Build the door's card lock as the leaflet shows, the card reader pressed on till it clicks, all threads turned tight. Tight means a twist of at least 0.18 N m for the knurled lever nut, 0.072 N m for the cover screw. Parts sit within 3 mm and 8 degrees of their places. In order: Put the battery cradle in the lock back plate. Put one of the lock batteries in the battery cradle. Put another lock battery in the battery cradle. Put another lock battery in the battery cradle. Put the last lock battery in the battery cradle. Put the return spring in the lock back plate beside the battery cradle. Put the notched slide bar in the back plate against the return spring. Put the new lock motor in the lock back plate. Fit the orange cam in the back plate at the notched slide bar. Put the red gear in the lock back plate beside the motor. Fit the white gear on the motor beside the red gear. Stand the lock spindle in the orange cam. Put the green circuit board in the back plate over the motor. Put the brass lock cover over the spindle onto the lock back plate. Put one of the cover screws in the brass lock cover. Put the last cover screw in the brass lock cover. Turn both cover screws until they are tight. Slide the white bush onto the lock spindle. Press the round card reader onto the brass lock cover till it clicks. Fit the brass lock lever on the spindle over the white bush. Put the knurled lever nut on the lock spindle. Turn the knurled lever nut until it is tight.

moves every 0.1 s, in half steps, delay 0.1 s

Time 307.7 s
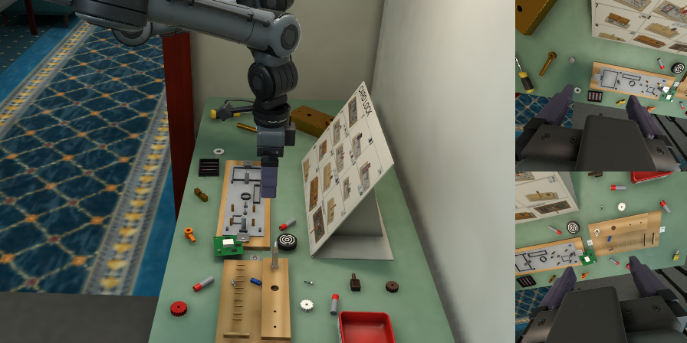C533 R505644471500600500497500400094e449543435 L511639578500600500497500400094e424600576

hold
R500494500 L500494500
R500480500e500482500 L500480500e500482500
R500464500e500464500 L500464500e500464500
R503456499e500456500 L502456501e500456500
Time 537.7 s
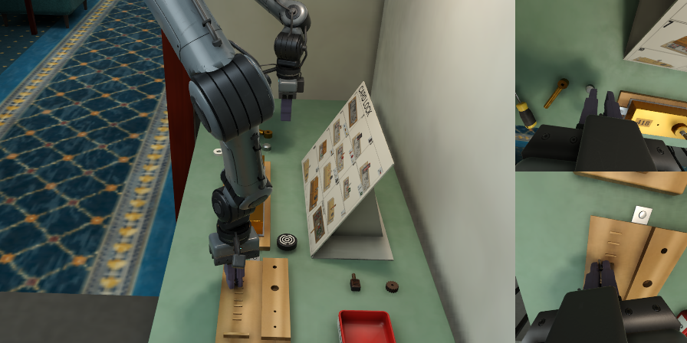C533 R488704462500600500595500531008e489573416 L522677603500600500497501400016e472576651

R470472498500524500500
R458488499500534500500
R450500502500538500500
R450508502500538500500e473512491
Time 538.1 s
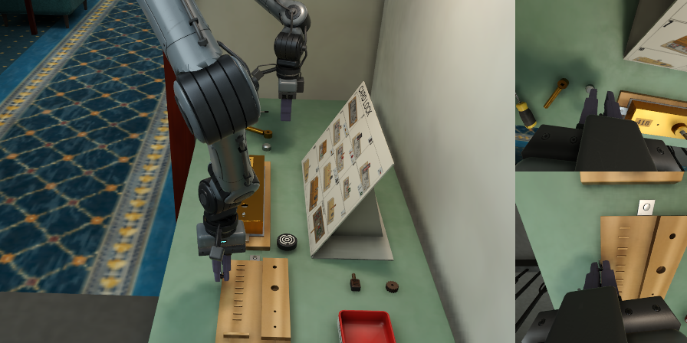C533 R480700462500600500599500511008e484571411 L521677603500600500497500400016e472576651

R451514500500536500500e475514496
R454518502500534500500
R466524501500526500500
R479528501500514500500
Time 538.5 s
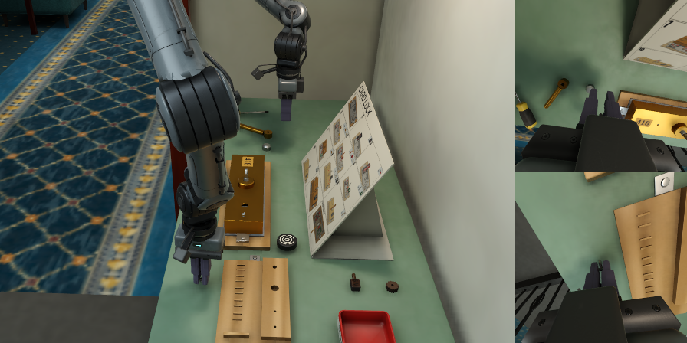C533 R469704463500600500598500483008e477576411 L521677603500600500497500400016e472576651

R494518499501506498500
hold
R500502500
hold
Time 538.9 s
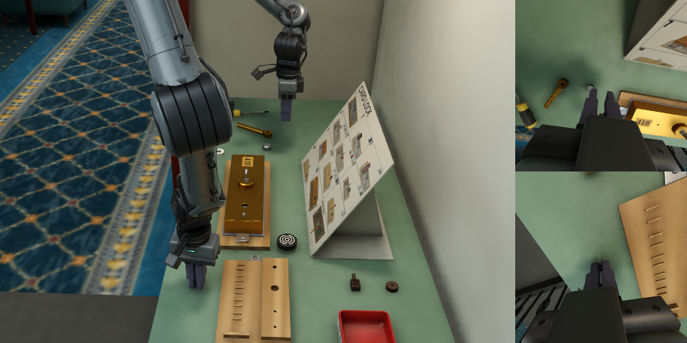C533 R468706462500600500598500480008e476577411 L521677603500600500497500400016e472576651

R500500500
hold
hold
hold
R500500500500500500512
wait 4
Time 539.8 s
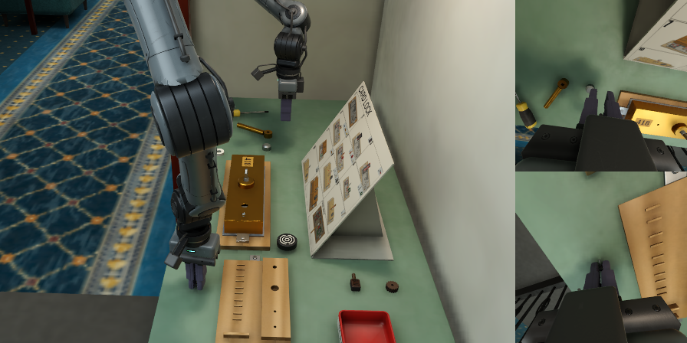C533 R468706462500600500598500480008e476577411 L521677603500600500497500400016e472576651

hold
hold
hold
hold
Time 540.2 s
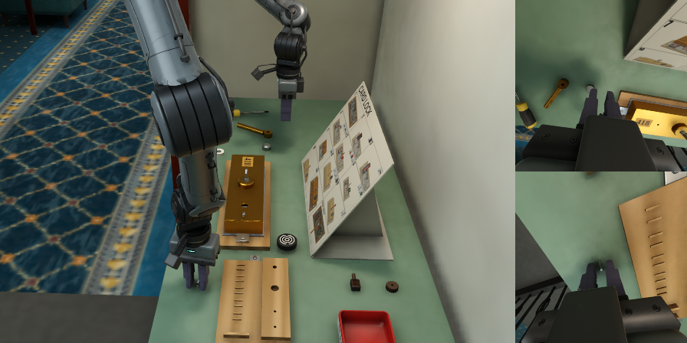C533 R468706462500600500598500480020e476577411 L521677603500600500497500400016e472576651

R501486503 L500500509
R506472505 L501500521
R521472515 L502500523
R535480529500502500500 L502500519
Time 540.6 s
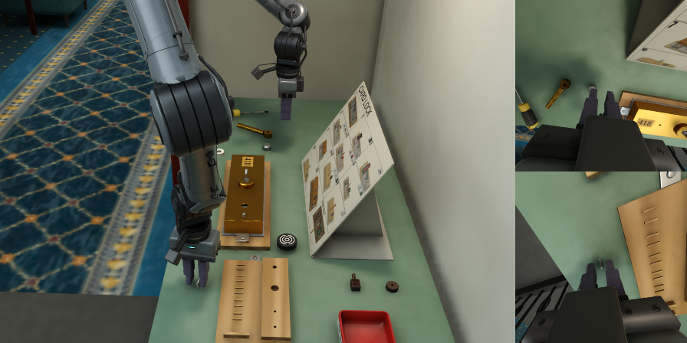C533 R469703463500600500598500480020e476576410 L521677605500600501497501400016e472575652

R534488530 L500500513
R525496521
R513500509
hold
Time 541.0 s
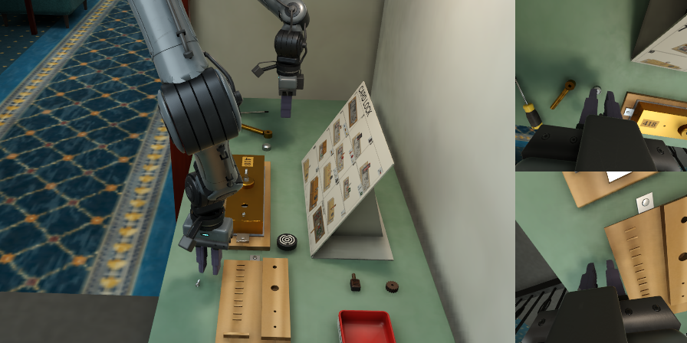C533 R476700469500600500598500479020e479576412 L522677608500600500497501400016e471574653

hold
hold
B497500500
B488500500
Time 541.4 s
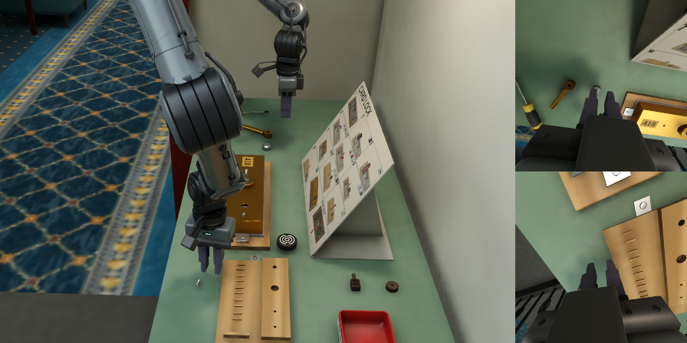C533 R476700469500600500598500479020e479576412 L522677608500600500497501400016e471574653

B481500500
R493502501 B482499500
hold
R507498499500500500500
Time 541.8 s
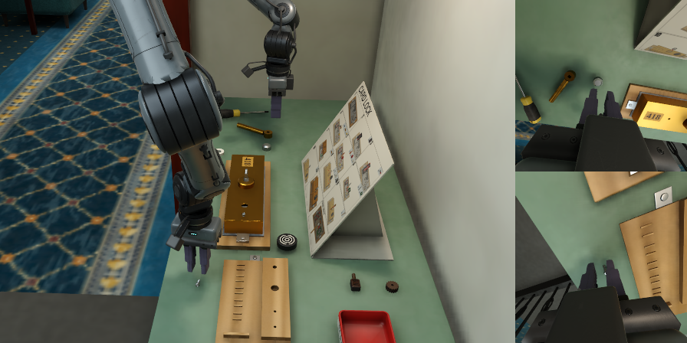C533 R468700469500600500598500479020e473576412 L514677608500600500497500400016e465574653

hold
hold
hold
hold
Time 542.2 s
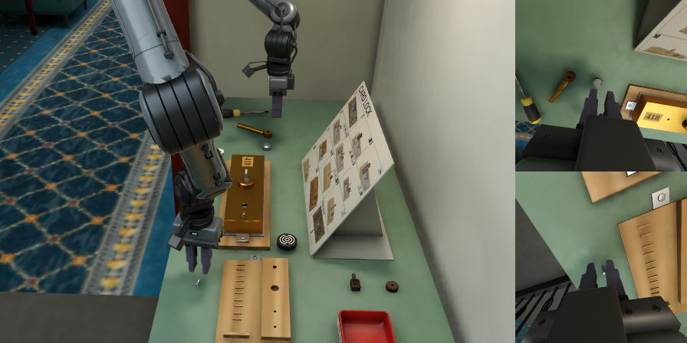C533 R469700469500600500598500479020e473576412 L515677608500600500497501400016e465574653

R501508498500496500500
R499518497500492500500
R499524497500490500500
R499524497500492500500
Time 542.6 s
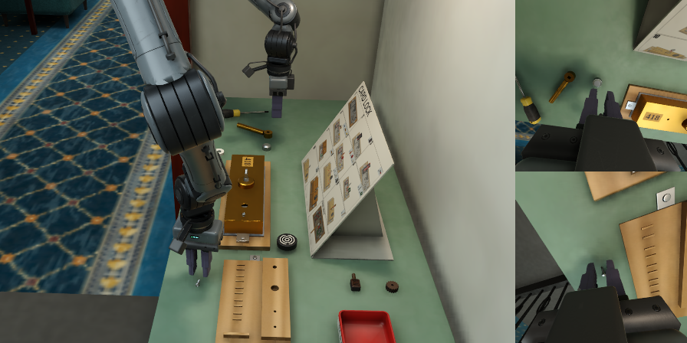C533 R469703468500600500599500484020e473577414 L515677608500600501497501400016e465574653

R500520500
R500516500
R500510500
hold
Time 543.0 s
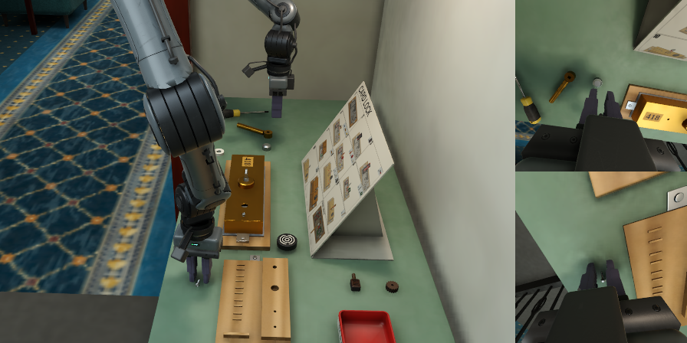C533 R469707468500600500599500486020e473579415 L515677608500600501497501400016e465574653

R500502500
R500502500500500500480
hold
hold
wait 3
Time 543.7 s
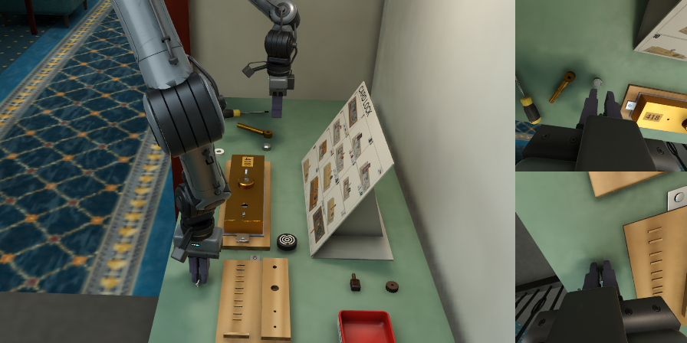C533 R469707468500600500599500486003e473579415 L515677608500600500497500400016e465574653

hold
hold
R501482503499504502500 L491496478495502497500
R501462507496514503500 L480494450487502494500
R503458517493534505500 L472490421481504488500
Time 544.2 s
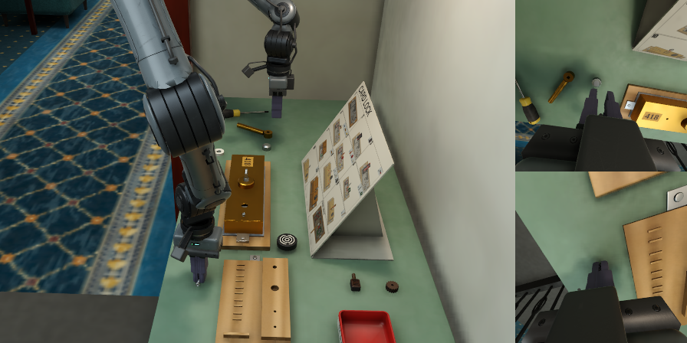C533 R470705468500600500599500484002e473579415 L514676606501600499497499400016e464574653

R504464529490552511500e499510511 L465488404476506486500
R506470537490560515500e504518522 L462486398474506485500
R508476538492564516500e502522528 L463484396473504487500
R506480537494566517500e500522527 L463484396473504487500
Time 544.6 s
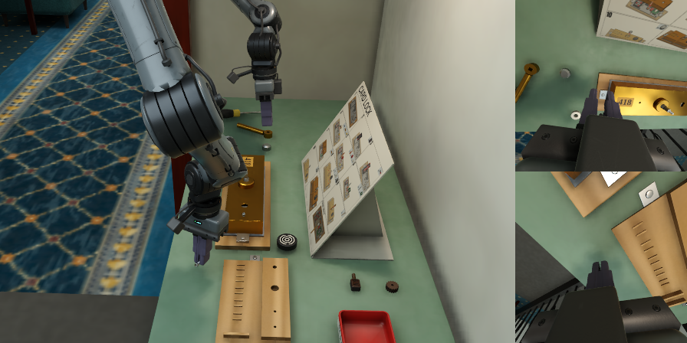C533 R471697474492600495587505452002e473580416 L507674587510598482492483402016e457575654

R507480539496566518500 L461484395473506487500
R506478541497566519500 L461484395473506487500
R506478541499566520500 L463484396473506487500
R507478544502564519500 L461484395473506487500
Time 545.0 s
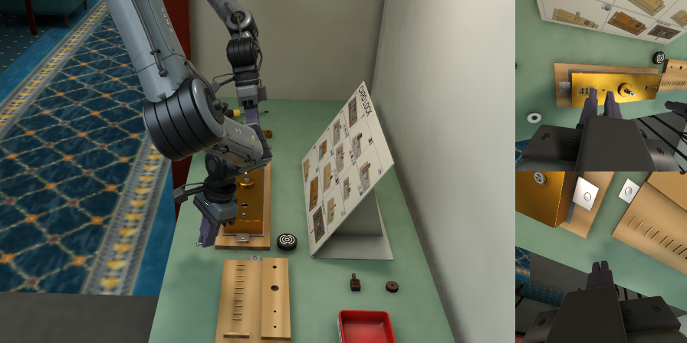C533 R472692482477597500552512415002e472584421 L498670564518591463486465408016e450579652

R509478545504564518500 L460482397473504487500e472526475
R510480543507566517500 L460482397473504487500
R512480544508566515500 L462484402472506488500
R512478544511564514500e473500482 L468488421478504491500
